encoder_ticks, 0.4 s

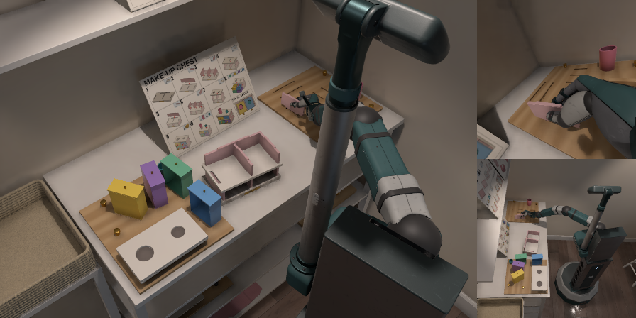R joints -48 79 54 -14 73, 584 646 838, -2 84 -54, 100 -3 -9, 3, tips 15 36 124, 21 54 125, 3 55 125. Torso joints 653. Base. Camera -611 -71 1980, 53 44 -73, 64 -77 0
1497,2947,2662,1890,2882,3,15,36,124,21,54,125,3,55,125,653,0,0,2048

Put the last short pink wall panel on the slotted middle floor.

1474,2824,2773,1898,2876,0,16,51,119,20,45,121,4,49,122,653,0,0,2048
